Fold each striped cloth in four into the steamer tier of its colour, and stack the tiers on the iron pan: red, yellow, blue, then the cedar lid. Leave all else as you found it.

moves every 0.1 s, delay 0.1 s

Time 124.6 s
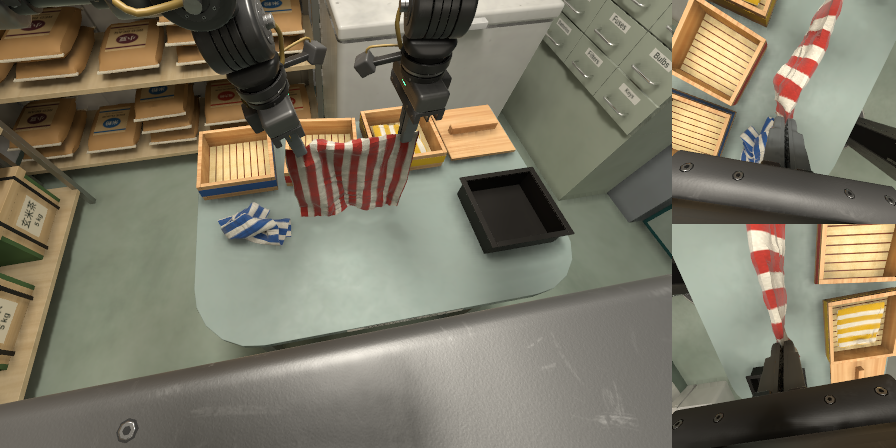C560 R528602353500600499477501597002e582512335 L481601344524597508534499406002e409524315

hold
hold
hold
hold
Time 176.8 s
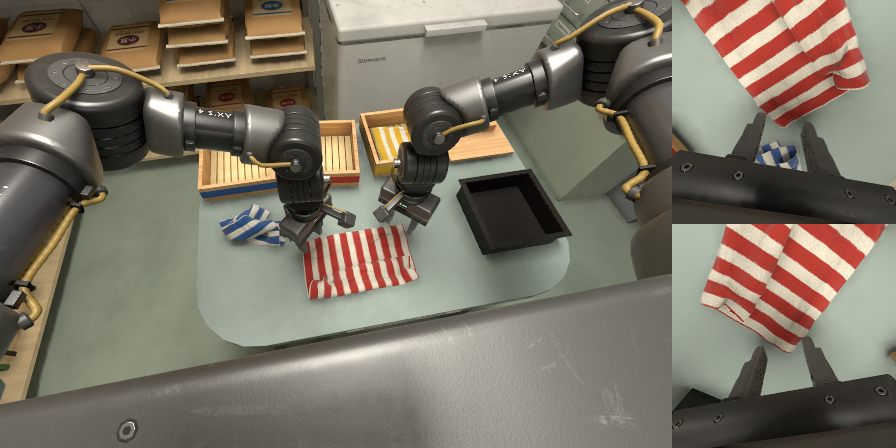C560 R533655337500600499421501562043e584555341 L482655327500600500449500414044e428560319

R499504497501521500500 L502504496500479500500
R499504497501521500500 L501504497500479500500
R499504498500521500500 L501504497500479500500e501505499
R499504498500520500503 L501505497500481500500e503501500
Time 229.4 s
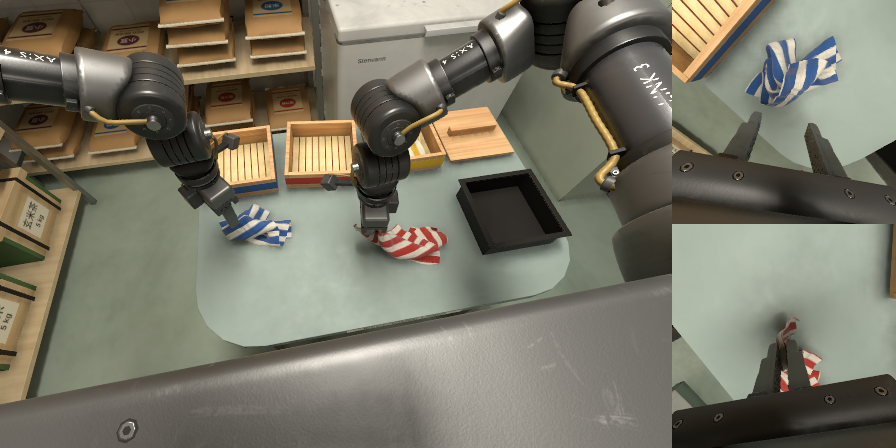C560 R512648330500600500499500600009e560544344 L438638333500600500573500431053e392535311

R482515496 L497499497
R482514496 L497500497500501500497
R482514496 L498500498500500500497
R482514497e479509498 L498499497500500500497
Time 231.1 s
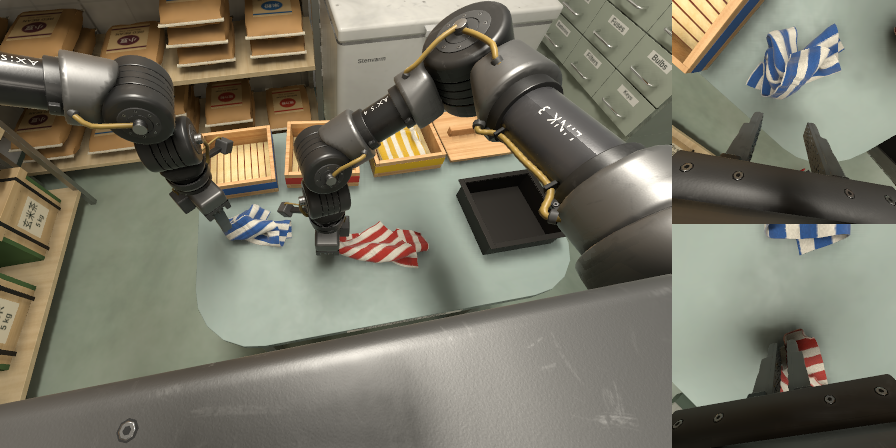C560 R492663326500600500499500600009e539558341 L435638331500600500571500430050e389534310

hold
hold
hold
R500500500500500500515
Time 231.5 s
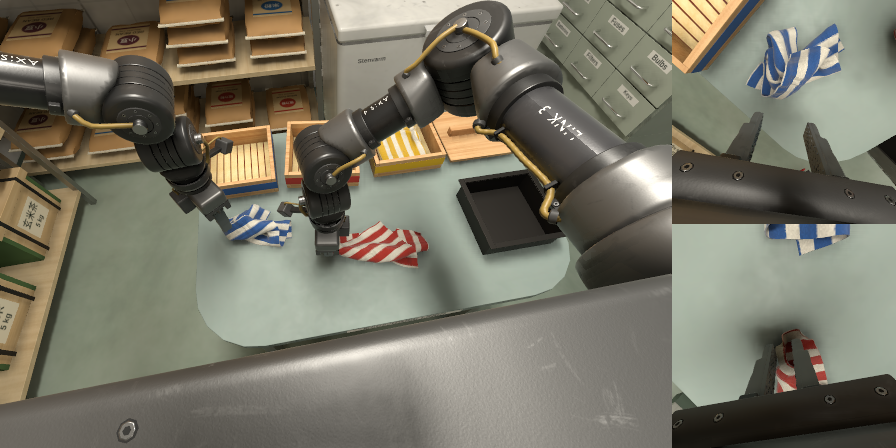C560 R492663326500600500499500600020e539558341 L435638331500600500571500430050e389534310

hold
hold
hold
R500500499500500500511
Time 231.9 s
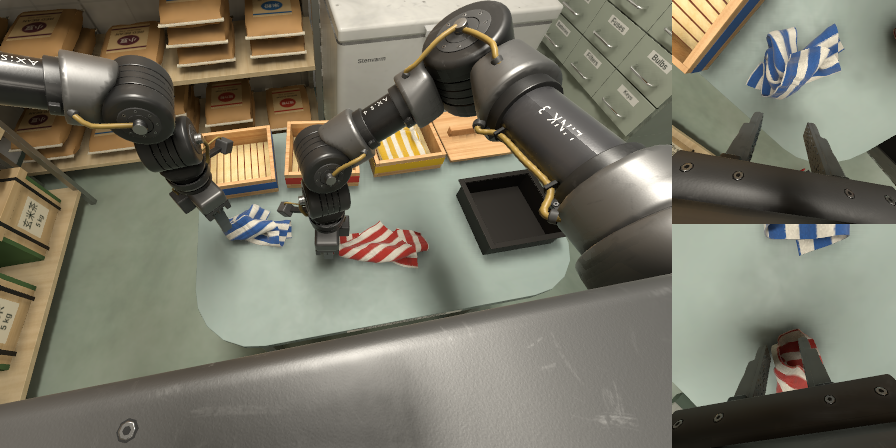C560 R492663326500600500499500600035e539558341 L435638331500600500571500430050e389534310

hold
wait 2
R501497500 L502500499
R501491500 L507501498
R500485501 L512502498
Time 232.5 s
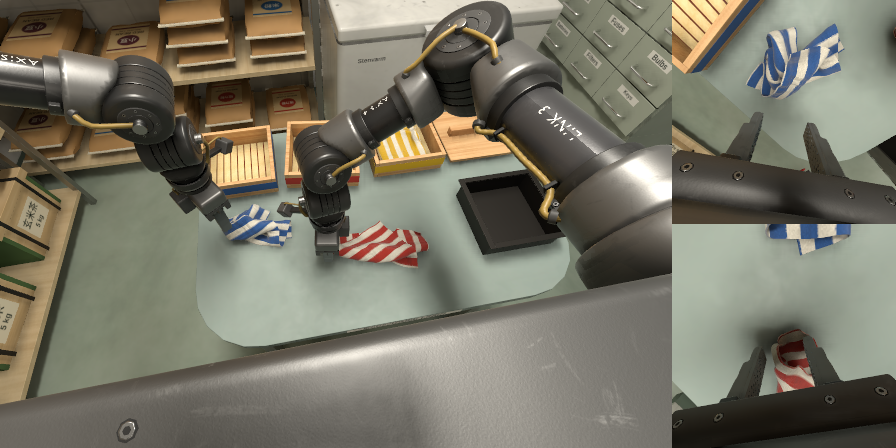C560 R492662326500600500499500600046e539557342 L436638331500600500571500430050e390534310

R500480500 L515503498500501500500e515500507
R500480500 L517504497
R501482500 L519504497500502500500
R502486501 L521505496500501500497
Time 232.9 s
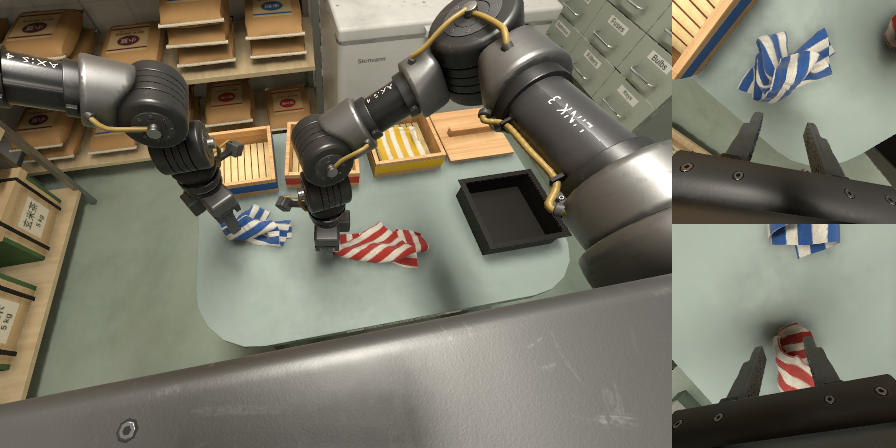C560 R492656326500600500499500600046e540552342 L441640330500600500571500429050e395535313

R504490502500501500500 L522505497500502500500
R508493504500503500500 L522505497500501500497
R513494507500505500500 L524505497501502500500
R519495510500506500500 L525505496
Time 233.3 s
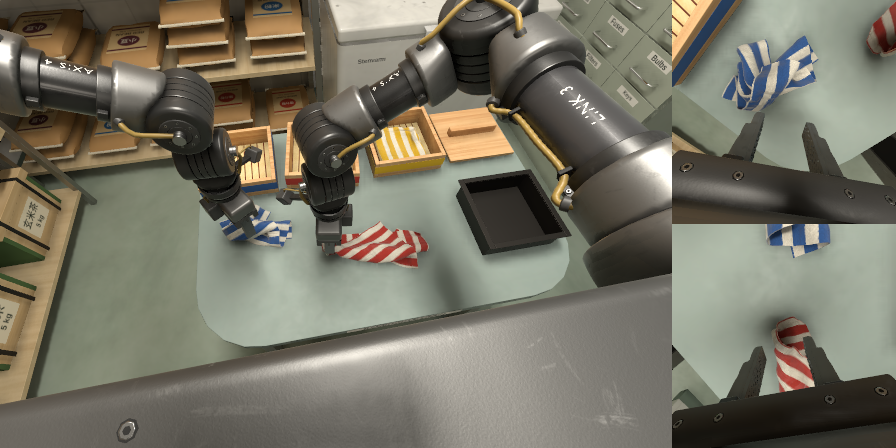C560 R494652327500600500501500600046e544550343 L449642329500600500569500428047e402538315

R524495513500507500500e523492504 L525505496500501500500
R528496514500507500500 L524505497500501500500
R530496516500508500500 L524505497500502500500e524503506
R531496517500509500500 L523505496
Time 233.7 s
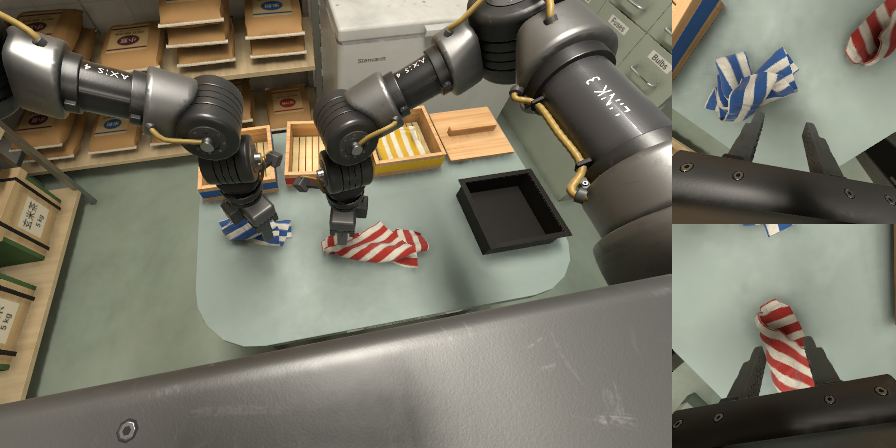C560 R503650332500600500510500600046e554546344 L459643327500600500568500427047e410539318

R532497517500510500500 L523505496
R532497517500509500500 L521505496500501500500
R531497517500509500500 L520504497
R529497516500508500500 L518504498500502500500
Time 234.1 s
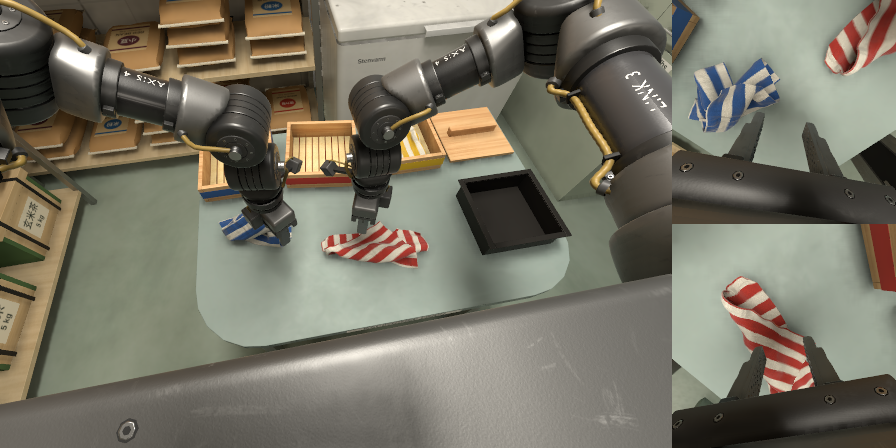C560 R515649338500600500522500598046e567545344 L467645326500600500566500425047e418542319

R526498514500508499500 L516503498
R522498512500507499500 L513502498
R517498510501505500500 L511502498
R512499506501503500500 L507502499
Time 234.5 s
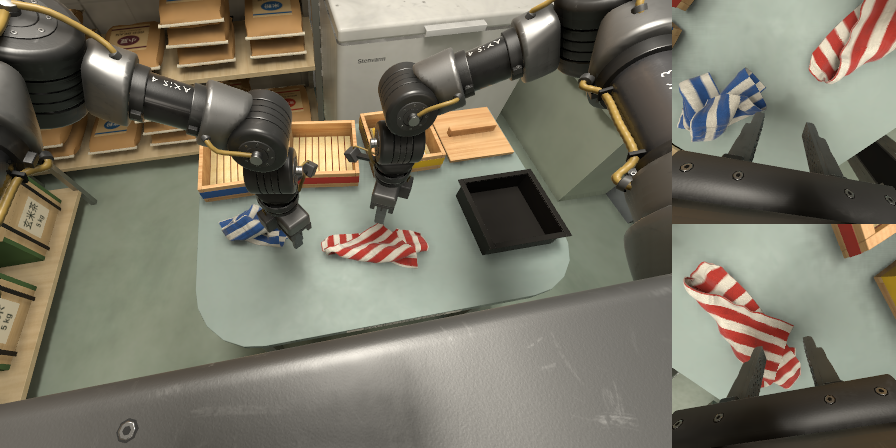C560 R525648344500600500532500595046e576545343 L473647325500600500565500424047e423543320

hold
hold
R499499500
hold
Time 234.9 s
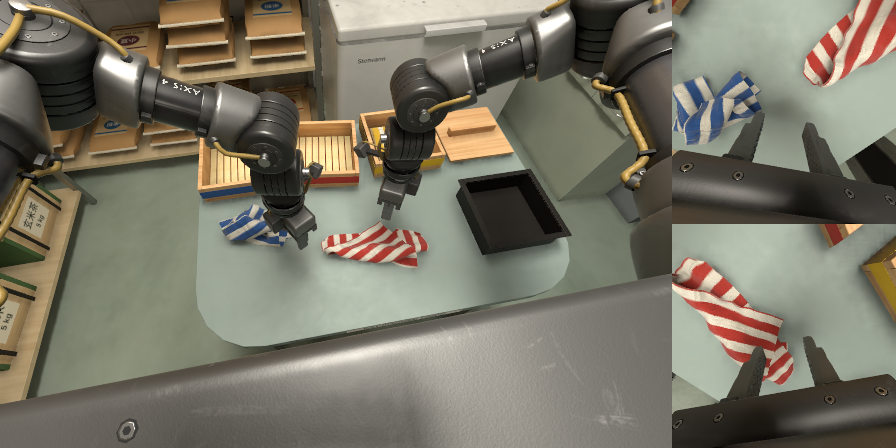C560 R527648345500600501533499594046e577545343 L474647325500600500565500424047e424544320

hold
R500500500
R500503500e499499501
R499507499499499500500e498503501
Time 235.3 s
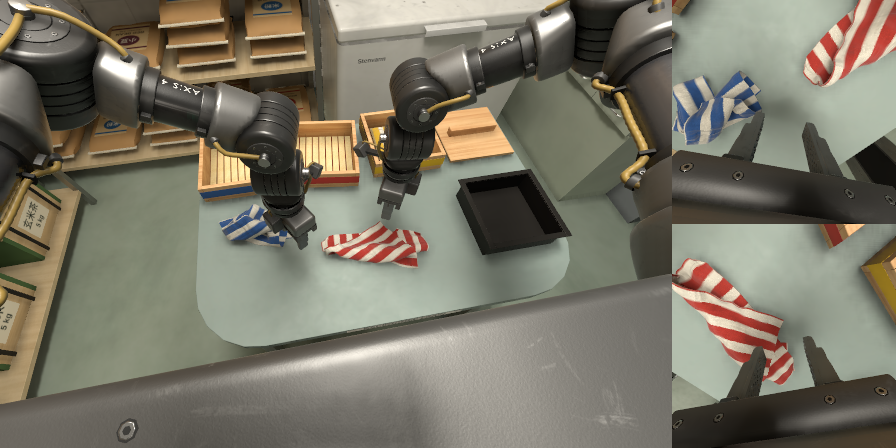C560 R527648345500600501533499594046e577545343 L474647325500600500565500424047e424544320

R497512498499498500500e495507502
R497515497499497501500e494511502
R496517497499497501500e495512501 L500499500e501499500
R497519496499496500500 Le501499500
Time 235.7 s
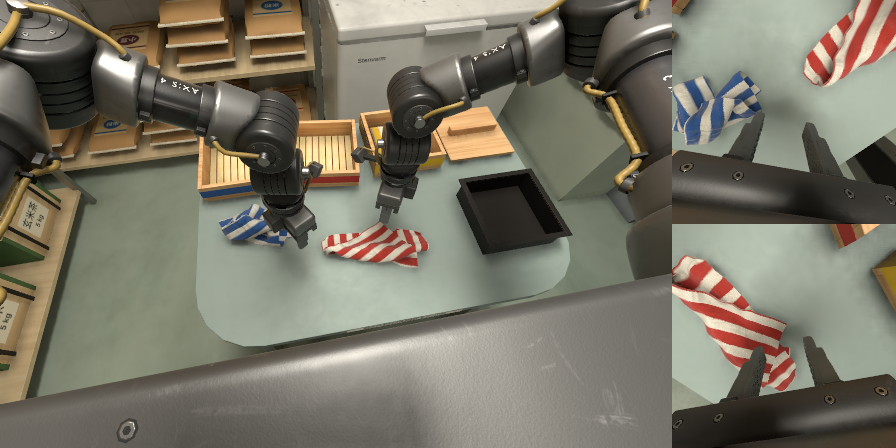C560 R526653344500600499530501595046e575547343 L474647325500600500565500424047e424543320

R496520496499496500500
R496520497499496501500
R497519496499497501500
R497518497499497501500
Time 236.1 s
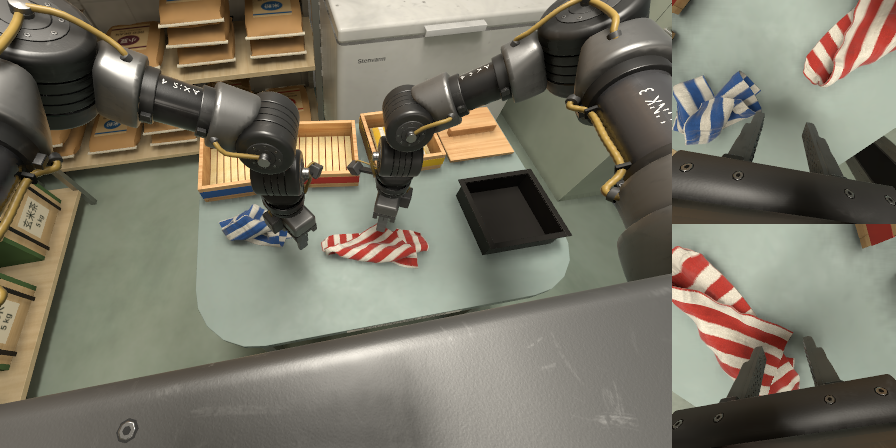C560 R524661343499600498525502597046e573553343 L474647325500600500565500424047e424543320

R497515497499497500500
R498512498499497500500
R498508498
R499504499
